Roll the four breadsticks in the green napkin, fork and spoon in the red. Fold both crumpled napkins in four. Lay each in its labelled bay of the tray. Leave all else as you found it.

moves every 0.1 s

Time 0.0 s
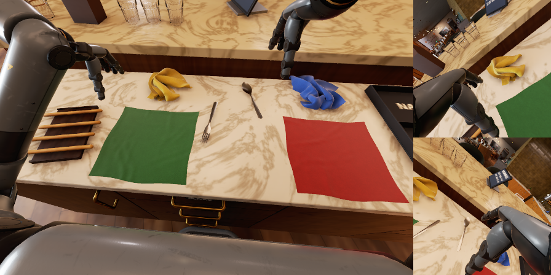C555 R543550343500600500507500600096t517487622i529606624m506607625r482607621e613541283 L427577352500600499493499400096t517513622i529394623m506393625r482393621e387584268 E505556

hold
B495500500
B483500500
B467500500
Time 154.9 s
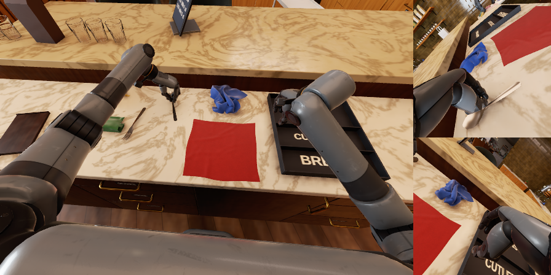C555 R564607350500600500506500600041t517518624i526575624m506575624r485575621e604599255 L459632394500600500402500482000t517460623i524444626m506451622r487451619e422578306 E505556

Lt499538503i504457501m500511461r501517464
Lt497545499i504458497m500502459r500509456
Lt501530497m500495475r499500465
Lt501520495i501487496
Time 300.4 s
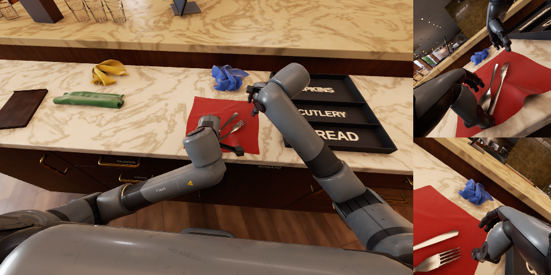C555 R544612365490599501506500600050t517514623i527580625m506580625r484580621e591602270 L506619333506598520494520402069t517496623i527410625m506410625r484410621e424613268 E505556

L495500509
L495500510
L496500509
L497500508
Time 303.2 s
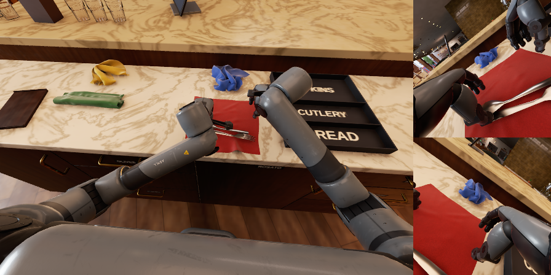C555 R545612362491600503506497600050t517514623i527580625m506580625r484580621e593603266 L500617351506598520494520402050t517487624i527420625m506420625r484420621e423609275 E505556

R506500478507500497500 L492493490498500500500t500495500i500503500m500501500r500505500
R505501476508500497500 L487495486496500501500t500501500i500502500m500501500r500502500
R503502476508500498500 L483497483494500502500t500498500i500502500m500502500r500502500e489499494
R503503477508500498500 L481498482493500502500t501493499i500506499m500504499
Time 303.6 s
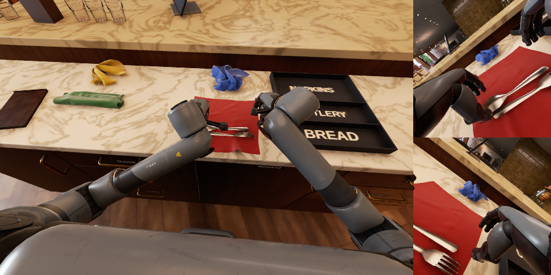C555 R548612352495599515506485599050t517514623i527580625m506580625r484580621e597606254 L495615345505599515494515401042t517483624i526425625m506424625r485425621e420609273 E505556

R502504480505500499500 L482499481493500502500t500499500i500502500m500502500r500501500
R502505484502500500500e506499481 L484501481493500503500t500496500i500503500m500502500
R502506488 L487503483493500503500t500502500i500498500m500500501
R502507492500500500500 L490506485494500502500t500501500i500499500
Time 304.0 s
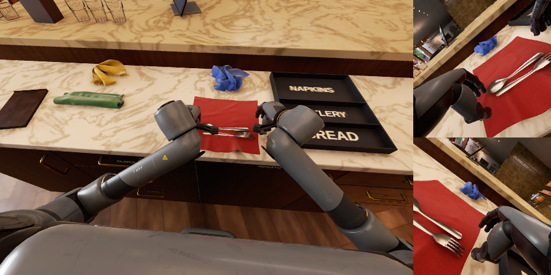C555 R549614345496598520506480598050t517514623i527580625m506580625r484580621e600606244 L488615337502600504494505400034t517478623i526428625m506427625r485426621e416609269 E505556

R501506495 L493506488495500502500m500499500
R500504497 L495505491
R500502498 L498502496498500501500
R500501499
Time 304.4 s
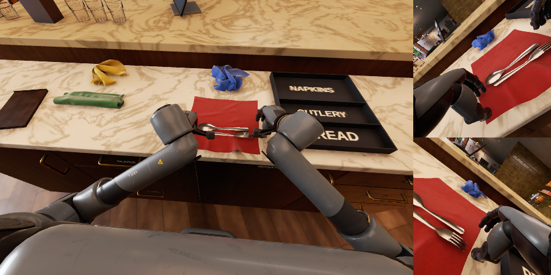C555 R549616344496598520506480598050t517514623i527580625m506580625r484580621e600606241 L486617333500600500493500400037t517480623i526427625m506426625r485426621e415610266 E505556

L500500500
hold
hold
R500500501
R500501503
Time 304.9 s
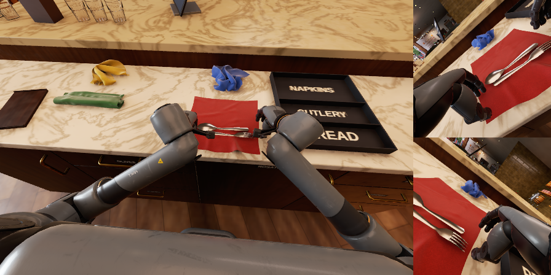C555 R549616344496598520506480598050t517514623i527580625m506580625r484580621e600606242 L486617333500600499493499400037t517480623i526427625m506426625r485426621e415610267 E505556

R500502505
R500503506
R500503505
R500503504
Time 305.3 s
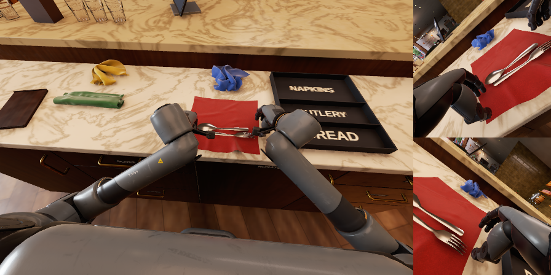C555 R549617346496598520506480598050t517514623i527580625m506580625r484580621e599606243 L486617333500600499493499400037t517480623i526427625m506426625r485426621e415610266 E505556

R499501503
R499500502
R498500502
R496500501
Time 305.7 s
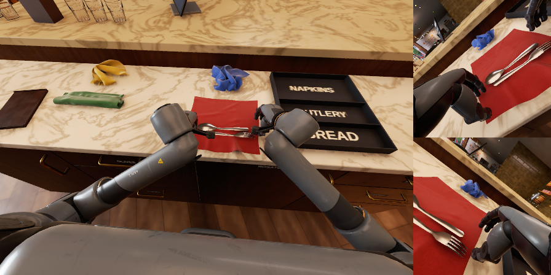C555 R549618347496598520506480598050t517514623i527580625m506580625r484580621e599607244 L486617333500600499493499400037t517480623i526427625m506426625r485426621e415610267 E505556

R495500501
R494500501
R493500501
R492500501
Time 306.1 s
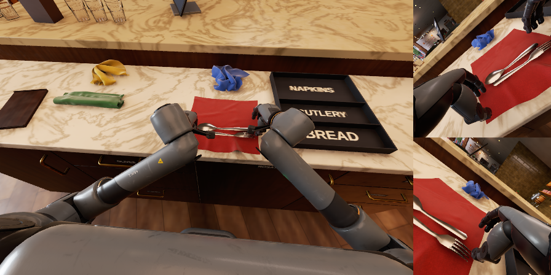C555 R546618348496598520506480598050t517514623i527580625m506580625r484580621e597607246 L486617333500600499493499400037t517480623i526427625m506426625r485426621e415610267 E505556

R492500501
R492499500
R493499500
R495500500
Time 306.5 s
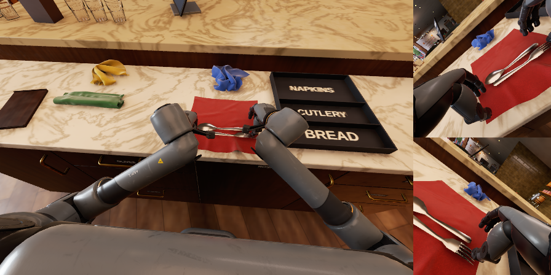C555 R543618348496598520506480598050t517514623i527580625m506580625r484580621e596608247 L486617333500600499493499400037t517480623i526427625m506426625r485426621e415610267 E505556

hold
hold
hold
R502497499t500506500i500495500m500495500r500495500
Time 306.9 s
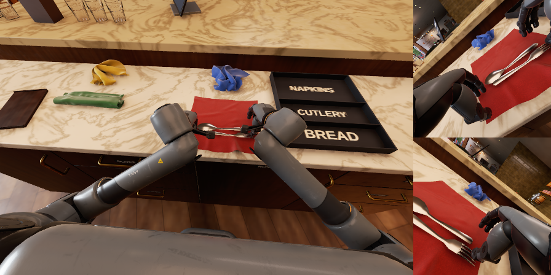C555 R542618348496598520506480598050t517514623i527580625m506580625r485580621e595608248 L486617333500600499493499400037t517480623i526427625m506426625r485426621e415610266 E505556

R504495498
R505494496i500495500m500495500r500495500
R504494493499500500500t500501500i500499500m500499500
R501495489497500499500t501505500i500497500m500499500
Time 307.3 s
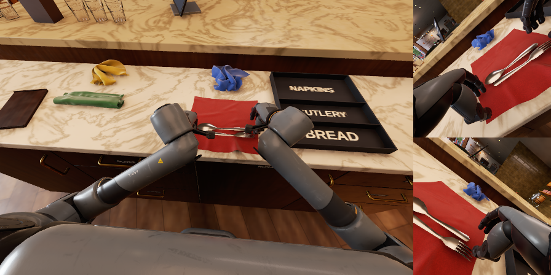C555 R544615345496598519506481598040t517519623i526575625m506575625r485574621e596608247 L486617333500600499493499400037t517480623i526427625m506426625r485426621e415610267 E505556

R499496485495500499500t500499500i500499500
R498497482493501499500t500503500i500497500m500498500
R498498480492501499500t500499500i500499500
R498499481492500499500t500504500i500498500m500499500
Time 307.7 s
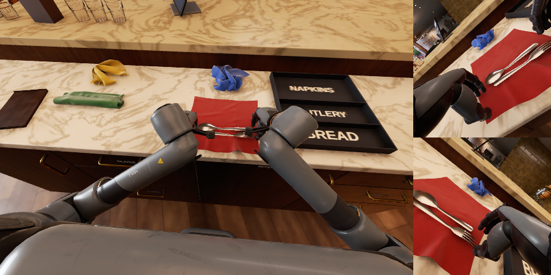C555 R544614337498600509506491599036t517521623i526572625m506573624r485574621e596608246 L486617333500600499493499400037t517480623i526427625m506426625r485426621e415610266 E505556

R498500483493500499500t500499500i500501500e502498501
R497503485494500499500t500499500i500501500e502499500
R497505487495500499500i500501500
R497505489496500499500
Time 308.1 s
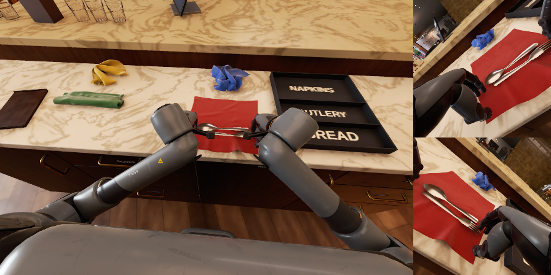C555 R543616331499600501506499600036t517520623i526573625m506573624r485574621e597608246 L486617333500600499493499400037t517480623i526427625m506426625r485426621e415610266 E505556

R498504493497500499500
R499502497
hold
R500500500
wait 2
R502500501499500500500
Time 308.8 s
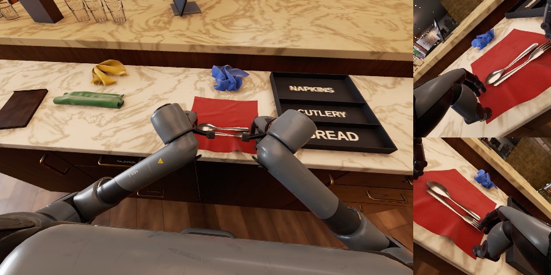C555 R542616329500600499506501600037t517520623i526573625m506573624r485574621e597608246 L486617333500600499493499400037t517480623i526427625m506426625r485426621e415610267 E505556

R504499502498500500500
R507499504497500500500
R509499505496500501500
R509499505495500501500
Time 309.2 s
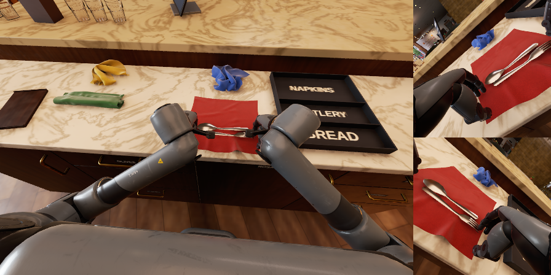C555 R545616331499600495506505600037t517520623i526573625m506573624r485574621e597607247 L486617333500600499493499400037t517480623i526427625m506426625r485426621e415610266 E505556

R509499505494500500500
R507499506494500500500
R506500505495500500500
R504503505495500500500
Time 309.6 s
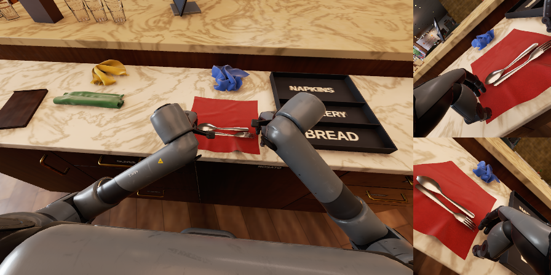C555 R548616332499599486506514599037t517520623i526573625m506573624r485574621e596607251 L486617333500600499493499400037t517480623i526427625m506426625r485426621e415610266 E505556

R503505504495500500500
R502506503496500500500
R501505502498500500500
hold
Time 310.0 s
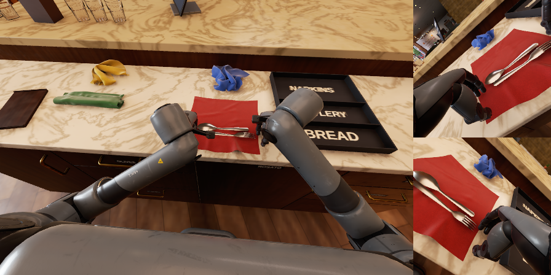C555 R549618334499598480506520598037t517520623i526573625m506573624r485574621e595607253 L486617333500600499493499400037t517480623i526427625m506426625r485426621e415610266 E505556

hold
hold
R499500500
R498500500
R496500500
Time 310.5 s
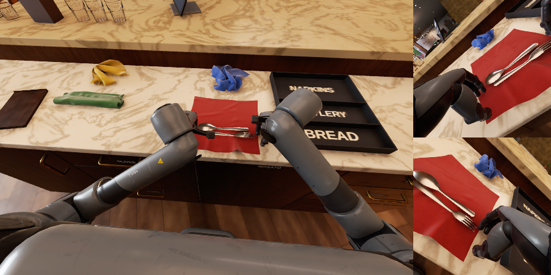C555 R549618334499598480506520598037t517520623i526573625m506573624r485574621e595607253 L486617333500600499493499400037t517480623i526427625m506426625r485426621e415610267 E505556

R495500500
R494500500
R494500500
R494500500
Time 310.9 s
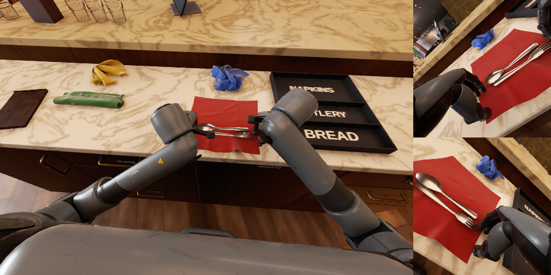C555 R546619334499598480506520598037t517520623i526573625m506573624r485574621e594607255 L486617333500600499493499400037t517480623i526427625m506426625r485426621e415610267 E505556

R494500501
R494499501
R494499501
R493500500
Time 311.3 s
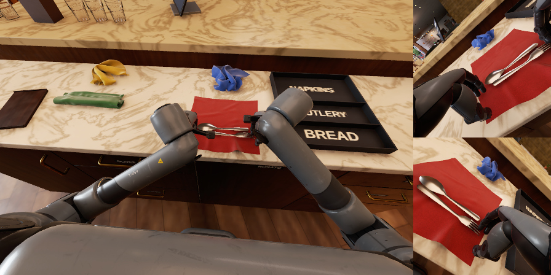C555 R544618334499598480506520598037t517520623i526573625m506573624r485574621e593607256 L486617333500600499493499400037t517480623i526427625m506426625r485426621e415610267 E505556

R493500500
R494500500
R495500500
R496500500
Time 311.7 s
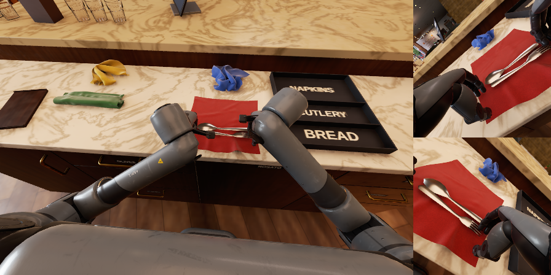C555 R541618334499598480506520598037t517520623i526573625m506573624r485574621e592608257 L486617333500600499493499400037t517480623i526427625m506426625r485426621e415610267 E505556

R497500500
hold
hold
hold
R500498500t500501500i500499500r500497500
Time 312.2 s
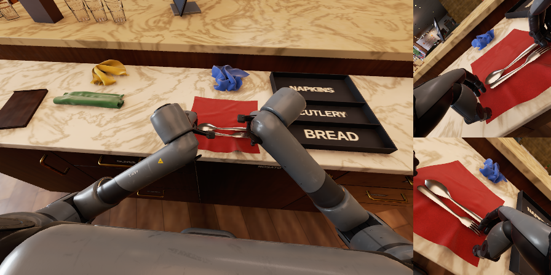C555 R540618334499598480506520598037t517520623i526573625m506573624r485574621e591608258 L486617333500600499493499400037t517480623i526427625m506426625r485426621e415610267 E505556

R500496499502500500500t500505500i500497500m500499500 L500501500
R501494498504500500500t501509498i500495499m500497499 L499502499
R502495496506500500500t501510498i500494499m500496499 L499503498
R503498493508500500500t500498500i500501500m500499500 L499503498
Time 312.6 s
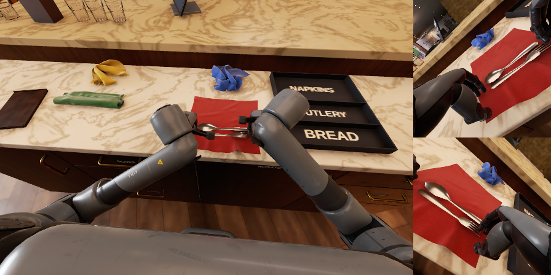C555 R541616334499599486506514599025t518528622i525568624m506571624r485571621e593608256 L486618332500600499493499400037t517480623i526427625m506426625r485426621e415610266 E505556

R504501489509500499500 L499504498
R503502489508500499500 L499504498
R501504492506500500500 L499504499
R500505496504500500500 L499503500
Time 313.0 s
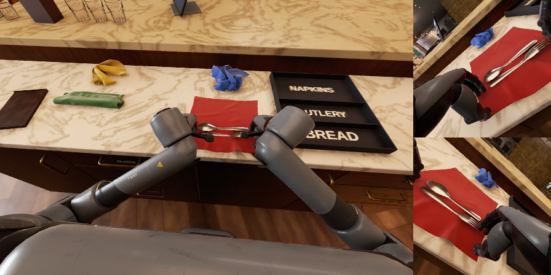C555 R542617330500600497506503600032t517523623i526571624m506571624r485571621e596608247 L485620332500600499493499400037t517480623i526427625m506426625r485426621e414610265 E505556

R500504498 L500503500
hold
hold
R500500500
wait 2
R500502500 L500502500
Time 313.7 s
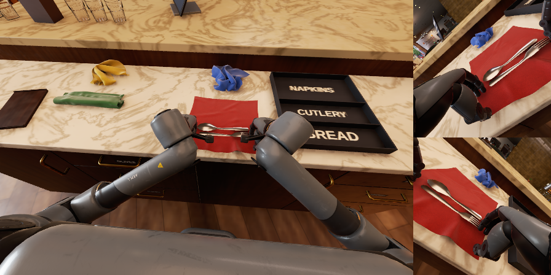C555 R542618330500600499506501600032t517523623i526571624m506571624r485571621e597608245 L485620332500600499493499400037t517480623i526427625m506426625r485426621e414610264 E505556

R500504500 L500504500
R500505500 L500505500
R500505500 L499505500
R500505500 L499505500
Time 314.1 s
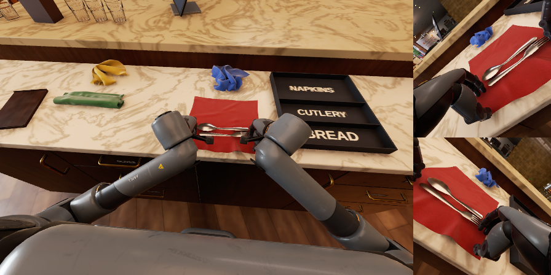C555 R542620330500600499506501600032t517523623i526571624m506571624r485571621e597608244 L485622332500600499493499400037t517480623i526427625m506426624r485426621e414610263 E505556

R500505500 L500506500
R500503500
hold
Li500499500
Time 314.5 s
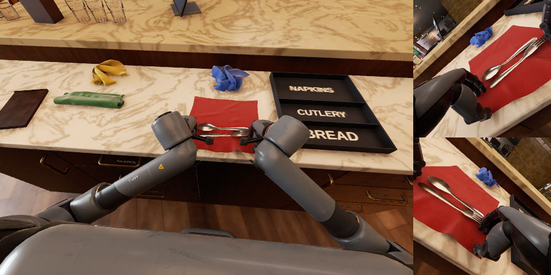C555 R542621330500600499506501600032t517523623i526571624m506571624r485571621e597608244 L486622332500600500493500400037t517480623i526427625m506426624r485426621e414610263 E505556

Rr500499500
Rt500504500i500498500m500499500r500495500
Rt500506500i500497500 L499506500
Rt501510498i500494499m500497499 Lt500497500i500503500m500504500r500504500
